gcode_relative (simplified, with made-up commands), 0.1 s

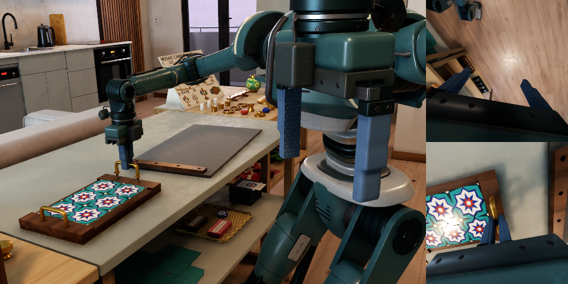R 412 -359 75, 0 -1 -100, -73 -68 1, 9. L 358 472 339, 0 0 -100, 0 100 0, 110. Base. Camera 589 792 479, -34 -89 -29, -93 36 -3

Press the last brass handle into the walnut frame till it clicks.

T1 G91 G1 X-0.3 Y0.7 Z-1.7 A-0.2 B0.0 C0.0 S0.1
